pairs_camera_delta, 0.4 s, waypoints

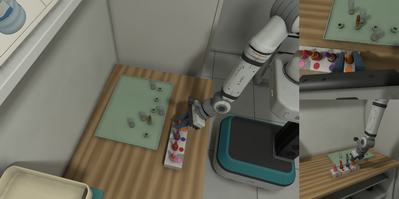R 132 105 1009, -65 42 63, 5 -80 59, 22. Camera 1713, -1 -60 -80

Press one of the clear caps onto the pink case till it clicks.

position x=-8 y=-32 z=-22 rotation rx=+0.0 ry=+0.4 rz=+0.4 grip=+16
